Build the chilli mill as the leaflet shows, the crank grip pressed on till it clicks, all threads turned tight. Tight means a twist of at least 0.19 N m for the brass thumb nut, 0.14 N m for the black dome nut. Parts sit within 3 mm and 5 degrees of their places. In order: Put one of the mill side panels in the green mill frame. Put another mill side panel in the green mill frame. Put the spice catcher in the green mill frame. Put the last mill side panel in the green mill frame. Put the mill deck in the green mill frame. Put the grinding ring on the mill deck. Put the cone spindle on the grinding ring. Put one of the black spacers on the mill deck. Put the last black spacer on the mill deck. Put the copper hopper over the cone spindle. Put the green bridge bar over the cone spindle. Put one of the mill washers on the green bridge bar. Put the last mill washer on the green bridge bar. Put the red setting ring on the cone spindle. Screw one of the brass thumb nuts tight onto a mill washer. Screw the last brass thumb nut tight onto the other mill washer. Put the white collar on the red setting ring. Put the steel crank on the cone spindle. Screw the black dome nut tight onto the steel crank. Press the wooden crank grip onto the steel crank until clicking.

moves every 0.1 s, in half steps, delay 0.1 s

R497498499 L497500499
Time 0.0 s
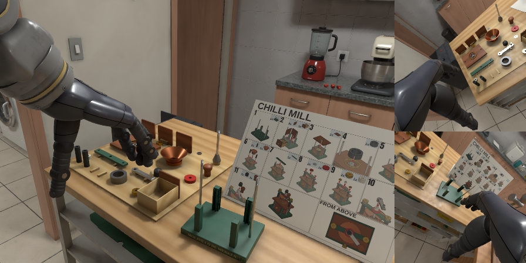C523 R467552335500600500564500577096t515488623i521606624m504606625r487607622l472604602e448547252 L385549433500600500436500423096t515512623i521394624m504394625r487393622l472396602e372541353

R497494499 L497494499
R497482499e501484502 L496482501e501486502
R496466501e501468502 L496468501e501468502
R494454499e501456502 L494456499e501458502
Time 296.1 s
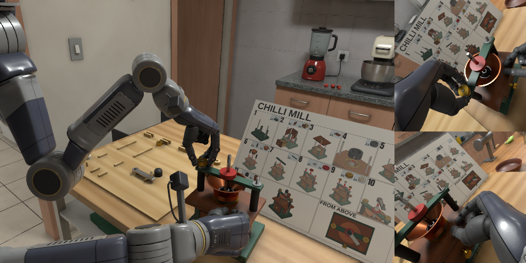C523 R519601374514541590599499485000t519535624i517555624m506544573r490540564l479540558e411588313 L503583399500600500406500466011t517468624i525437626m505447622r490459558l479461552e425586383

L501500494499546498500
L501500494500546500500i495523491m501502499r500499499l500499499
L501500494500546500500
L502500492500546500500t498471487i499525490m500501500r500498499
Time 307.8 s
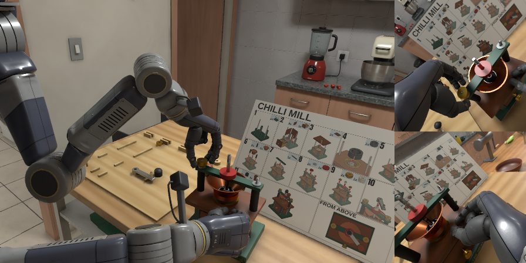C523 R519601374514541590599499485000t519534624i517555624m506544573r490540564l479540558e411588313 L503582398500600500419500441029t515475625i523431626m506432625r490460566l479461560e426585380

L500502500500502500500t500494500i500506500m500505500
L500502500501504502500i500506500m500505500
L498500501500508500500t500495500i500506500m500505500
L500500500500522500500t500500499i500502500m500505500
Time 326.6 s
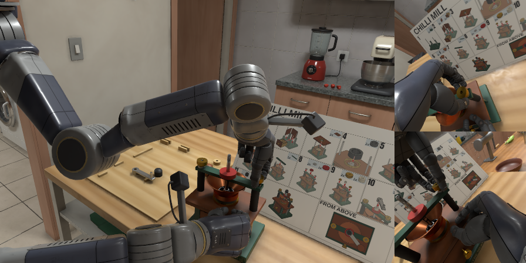C523 R519601374514541590599499485000t519534624i517555624m506544573r490540564l479540558e411588313 L533582380500600500459500409020t514471625i524437625m507436626r490459566l479461560e450562367

L499500503500594500500t501494498i500501499m500502499r500500497l501500497
L499498503500606500500t499494498r500500497l501500497
L501498502499608498500t499492498i499502500r500500497
L501498502499610498500t499491498m500503499r500500497l500500498
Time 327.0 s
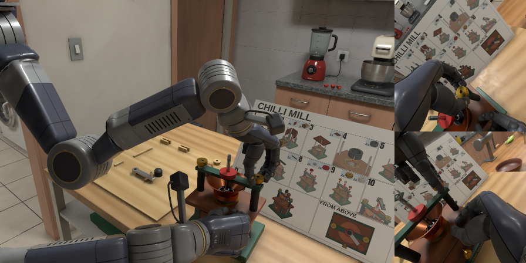C523 R519601374514541590599499485000t519534624i517555624m506544573r490540564l479540558e411588313 L532582380499600500421499439018t516470624i524437624m507437624r490459563l479461557e444571372

L501498502501608497500t499490497i499503499r500500497l500500498e509506534
L501498502499608498500i500503499l500500498
L500498500499608498500t498489497i500504499m499504499r500499497l500499498
L502498499499608498500t498490497
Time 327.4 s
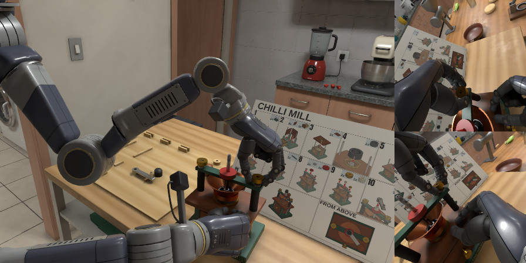C523 R519601374514541590599499485000t519535624i517555624m506544573r490540564l479540558e411588313 L532582380499600500403499526018t516469624i523437625m507436624r490460559l479461553e446573380

L502498499499608498500l500499499
L502498499497610499500r500499499l500499499
L502498499497604499500
L500496500497592499500
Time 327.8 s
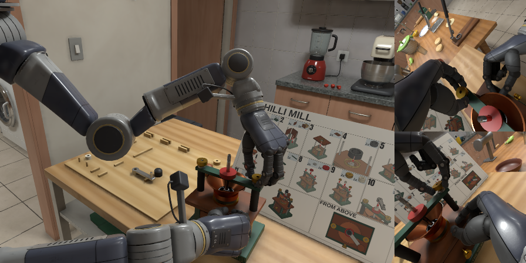C523 R519601374514541590599499485000t519534624i517555624m506544573r490540564l479540558e411588313 L532582380499600501452499588017t515470624i523438625m506437625r490459557l478459552e457563390

L502496499499582498500r499499499l500499499
L502498499499556498500
L499498498497524499500
hold
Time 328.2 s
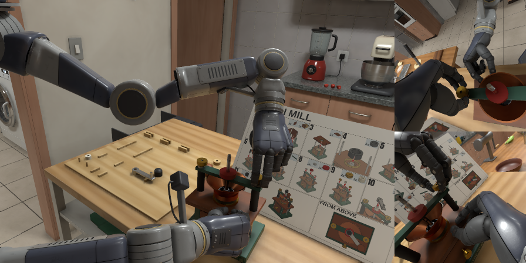C523 R519601374514541590599499485000t519534624i517555624m506544573r490540564l479540558e411588313 L532582381499600501509499600017t515470624i524438625m506437625r490458556l478458551e466547397

hold
L501496497499498498500t499493498i500502499m500503499
L501496497500490500500t500498500i500501500m500501500
L501496497500462500500t500501500i500499500m500499500e481542481
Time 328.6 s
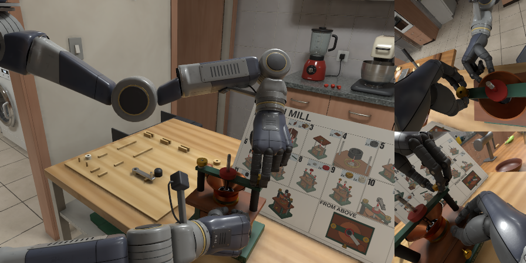C523 R519601374514541590599499485000t519534624i517555624m506544573r490540564l479540558e410588313 L532582381500600500511500599017t515470624i523438625m506437625r490457556l478458550e466547397

L502496499500434500500t500502500i500498500m500498500
L500500500500416500500i500498500
L498502501500404500500
L498500501501396502500
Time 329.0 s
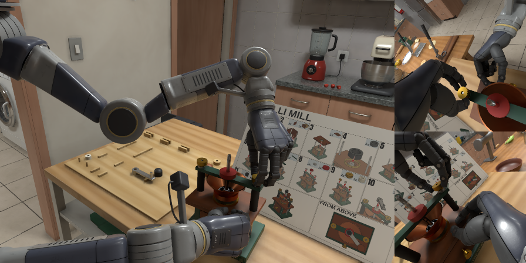C523 R519601374514541590599499485000t519534624i517555624m506544573r490540564l479540558e410588313 L533582380500600500475500597022t515472624i524436625m506435625r490457556l478458550e459559392

L500498500499394503500e446552454
L500500500500394500500i500499500m500499500r500502502l500501501
L500500500500396500500r501503503l501502505
L500500500500396500500i500499500
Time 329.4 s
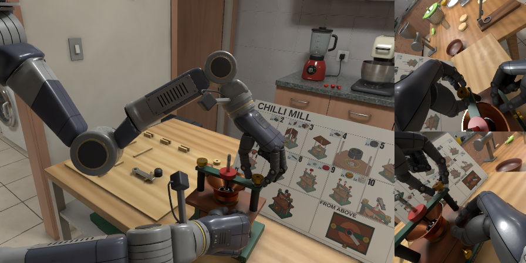C523 R519601374514541590599499485000t519534624i517555624m506544573r490540564l479540558e411588313 L533582380500600500409500542023t515473624i524435625m506435625r490458556l478458551e447572383

L502500499501394502500r500500505
L502500499501394502500r500500504l500500503
L502500499501394502500t500501500i500499500
L500500500501394502500t500496500i500503500m501504500r500500505l500501504
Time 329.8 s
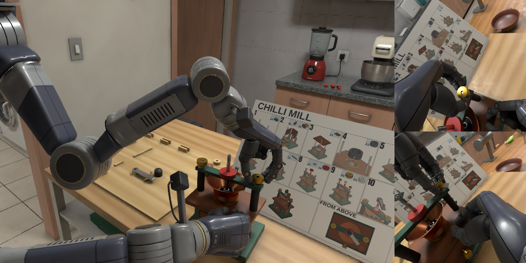C523 R519601374514541590599499485000t519534624i517555624m506544573r490540564l479540558e411588313 L533582381500600499407500463023t515473624i524434625m506434625r490460561l478460556e443573374

L500500500501394502500t501500500
L500498500501414502500
L500498500501458502500t501498500i500499501m499500500
L498500501500512500500t501493499i499500500m499502499r500500498l501500499
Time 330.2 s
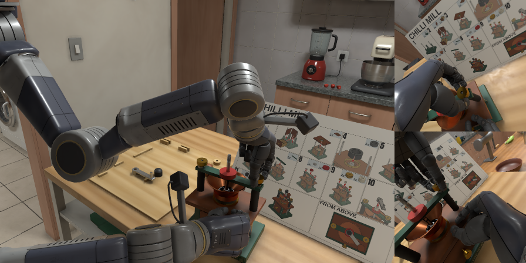C523 R519601374514541590599499485000t519534624i517555624m506544573r490540564l479540558e411588313 L533582381500600500457500410021t515473624i524437625m507437625r490460566l478461560e450563367

L498500501500564500500t501489498i499502499m500503498r500500497l501500497
L498500501500596500500t500494498i500501499m500501499
L499500503499606498500t499495498i500502499m500502499r500500497l501500497e467546530
L501498502499606498500t499494498m500503499r500500497l501500497
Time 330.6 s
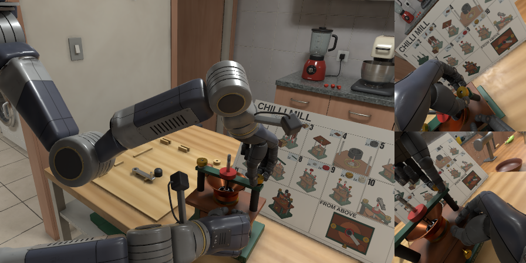C523 R519601374514541590599499485000t519534624i517555624m506544573r490540564l479540558e411588313 L533582380499600500426499432018t516470624i523436625m506437625r490460564l479461557e446569371

L501498502501606497500t499493498i499503499r500500497
L501498502501606497500t499492498m500504499r500500497l500500498
L500498500500606500500t499491498r500500497l500500498
L500498500498606501500i500504500
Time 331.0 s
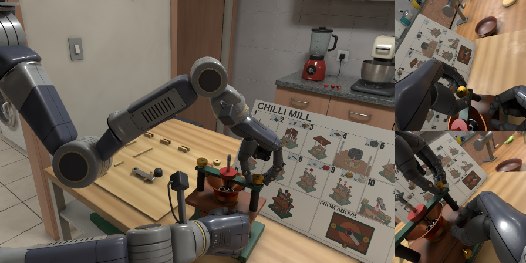C523 R519601374514541590599499485000t519534624i517555624m506544573r490540564l479540558e411588313 L533582380500600500400500507018t516470624i523436625m506437625r491460560l479461554e444574378

L500498500497606499500i500504499m500504498r500499498l500499498
L500498500497608499500t499491498m500505498e555450539
L502498499499608498500
L499498498499600498500t499490497i499504499r499499499l500499499
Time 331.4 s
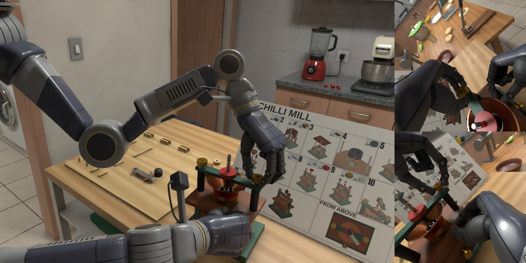C523 R519601374514541590599499485000t519534624i517555624m506544573r490540564l479540558e411588313 L532582381499600500436500577017t516469624i524437625m506437625r491460558l479460552e454566388

L500498500499588498500
L500498500500578500500
L499498498500556500500r500498499l500499499
hold
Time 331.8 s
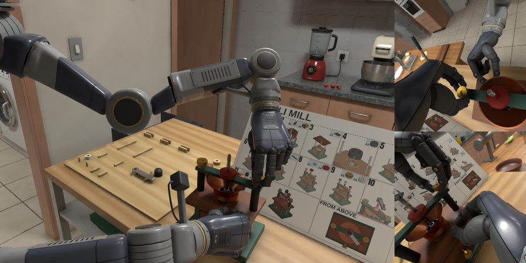C523 R519601374514541590599499485000t519534624i517555624m506544573r490540564l479540558e410588313 L532582381500600500500500600017t516469624i523437625m506438625r490459557l478459551e465550396

Lt498492498i500503500
L499498498500500500500t498493498i500502500m500504499
Lm500503499
Ll500500501
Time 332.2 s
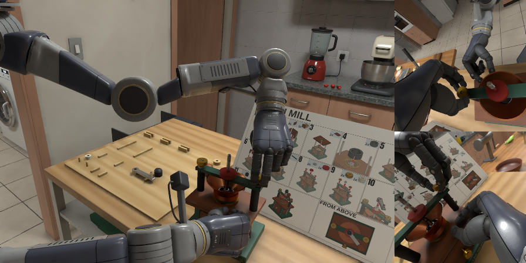C523 R519601374514541590599499485000t519534624i517555624m506544573r490540564l479540558e410588313 L532582381500600500511500599017t516470624i524437625m506438625r490457556l478458550e466546397

Lt499497499i500501499m500502499
L499500498500498500500t501500500i500499500m500500499l500500499
L500498500500476500500t500501500i500498500m500498500l500500499
L500498500500442500500t500502500i500497500m500497500
L498500501500422500500i500498500
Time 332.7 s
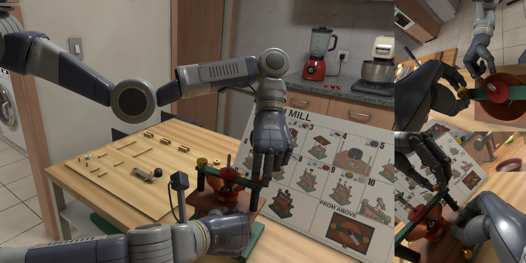C523 R519601374514541590599499485000t519534624i517555624m506544573r490540564l479540558e410588313 L533582380500600500503500600020t516471624i524436625m506437625r490457556l478458550e465549396

L498502501500410500500e449578459
L500502500500400500500
L500500500501394502500r500501501l501500501
L500498500500394500500m500499500r500503503l501503503
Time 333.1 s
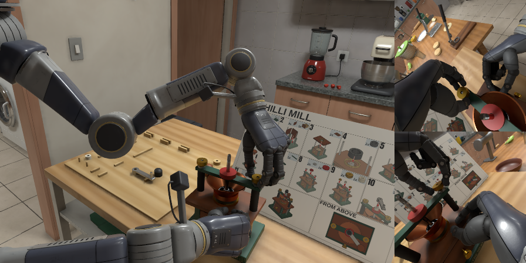C523 R519601374514541590599499485000t519534624i517555624m506544573r490540564l479540558e411588313 L533582380500600500440500580023t516473624i524434625m506435625r490457556l478458550e454566388

L500500500500394500500r500502506l500501504
L500500500498394501500i500499500l500501503
L502500499500394500500t499500500r500500504l501500502e477504455
L502500499501394502500l501501504
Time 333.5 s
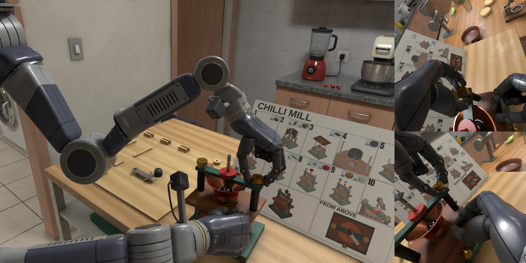C523 R519601374514541590599499485000t519534624i517555624m506544573r490540564l479540558e411588313 L532582381500600499401500511024t516473624i524434625m506434625r490460561l478460554e444574380

L500500500501394502500r500500502
L500500500501394502500t500496500i500503500m501503500r500500503l500500504
L500500500501394502500i500504500m501504500r500500503
L501500502501402502500t500496500i500504500m500504500
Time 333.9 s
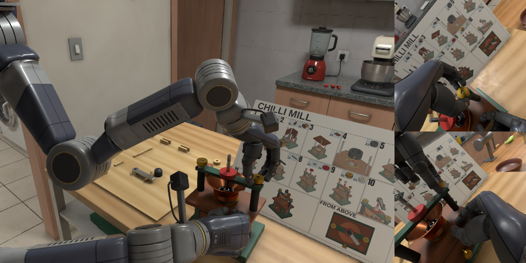C523 R519601374514541590599499485000t519534624i517555624m506544573r490540564l479540558e411588313 L533582381500600499424500435023t515472624i524434625m506434625r490460564l479461558e445570371

L501498502501440502500t501498500i499500500m500499500
L501498502501488502500t502493498i499501499m500500499r500500498l500500499
L501500502500544500500t503489497i499503499m500503499r500500497l501500497
L501500502500586500500t503489497
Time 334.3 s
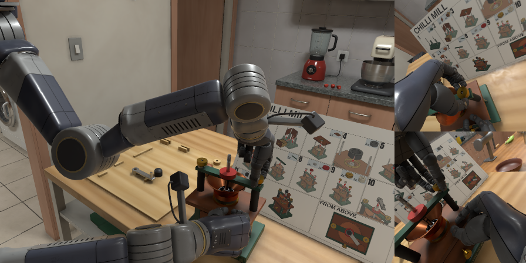C523 R519601374514541590599499485000t519534624i517555624m506544573r490540564l479540558e411588313 L533582381500600500459500409020t513471625i523436625m506436625r490460566l478461559e450562367

L499498503500604500500t502489497i500504499m500504499r500500497l501499497
L501498502500608500500t500489497i500505499r500500497
L501500502500608500500l500500498
L500500500500608500500r500500497l500500498
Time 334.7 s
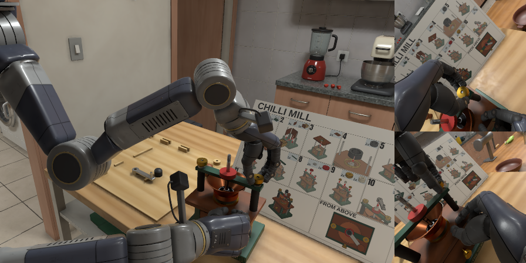C523 R519601374514541590599499485000t519534624i517555624m506544573r490540564l479540558e411588313 L532582381500600500409499459017t515470624i523437625m506438625r490460562l479460555e443573373

L500498500499608498500l500500498
L500498500499608498500r500499497l500499498e532482537
L500498500499608498500
L499498498499608498500
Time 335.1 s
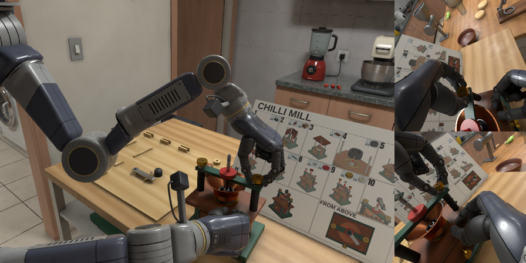C523 R519601374514541590599499485000t519534624i517555624m506544573r490540564l479540558e411588313 L533582381500600500407499538017t515469624i524437625m507438625r490460559l479460553e447572382

L499498498498606501500t499490497r499499498l500499498
L499498498498604501500
L499498498499594498500
L500498500499582498500r500498499
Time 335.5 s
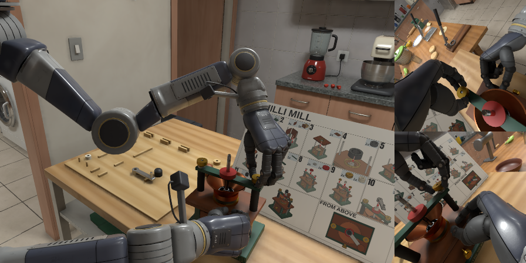C523 R519601374514541590599499485000t519534624i517555624m506544573r490540564l479540558e411588313 L533582381499600500463500593017t514470624i524437625m507438625r490458556l478458551e459560392

L500498500500566500500
L499498498500536500500
Lt500492498i499503499m500502499
hold
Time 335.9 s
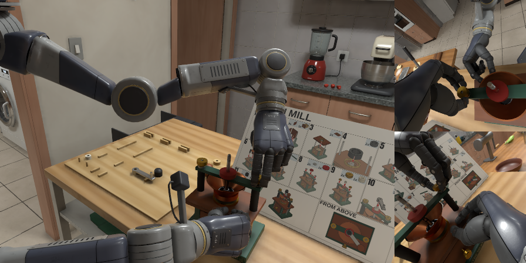C523 R519601374514541590599499485000t519534624i517555624m506544573r490540564l479540558e410588313 L533582381499600500510500599017t514470624i524437625m507438625r490457555l478458551e466546397

L497500499500500500500t500493498
Lt500495499i500502499m500502499
L499498498500498500500t500499500i500501500m500501500
L500498500500486500500t500501500i500499500m500499500
L500498500500456500500t500502500i500497500m500497500
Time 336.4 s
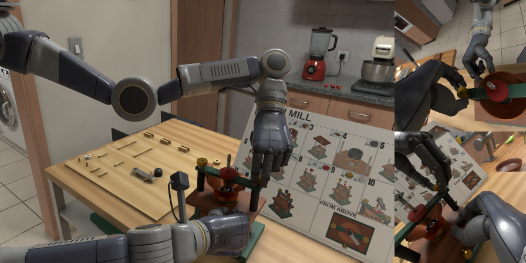C523 R519601374514541590599499485000t519534624i517555624m506544573r490540564l479540558e410588313 L532582381500600500510500599019t513471624i523437625m507437625r490457555l478458551e466546397

L498500501500430500500e461574467
L498500501500414500500
L500500500501402502500
L500500500501396502500t501500500m500499500r500501502l500501501
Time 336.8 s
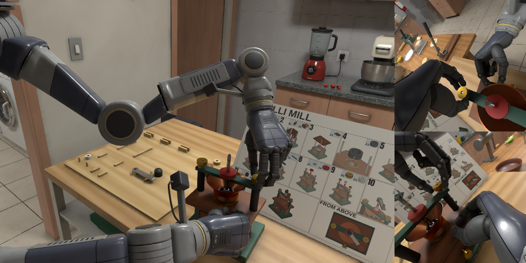C523 R519601374514541590599499485000t519534624i517555624m506544573r490540564l479540558e410588313 L533582380500600500472500596023t513473624i523434625m507435625r490457555l478458551e459560391

L500500500500394500500r500502506l501502505
L500500500500394500500r500502504l500502504
L500500500500394500500r500502507l501501506e461526456
L500500500500394500500t501501500l500501504
